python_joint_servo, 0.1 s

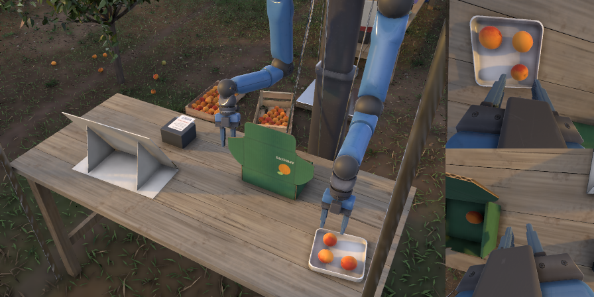R joints 18 -15 115 17 -84 -35, 403 -249 115, 34 20 -92, 33 -94 -9, 29. L joints 5 17 75 0 -80 0, 582 260 80, 21 2 -98, 8 -100 0, 56. Torso joints 798. Base. Camera 1532 458 1120, -66 -43 -61, -52 85 -3
right.servo_j([0.309, -0.269, 2.010, 0.303, -1.466, -0.617])
right.gripper.move(0.029)
left.servo_j([0.086, 0.290, 1.313, -0.003, -1.395, -0.003])
left.gripper.move(0.056)
torso.move(0.798)
base.move(0.000, 0.000, 0.000)

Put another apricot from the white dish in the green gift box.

right.servo_j([0.309, -0.268, 2.009, 0.302, -1.466, -0.616])
left.servo_j([0.087, 0.296, 1.294, -0.002, -1.381, -0.004])
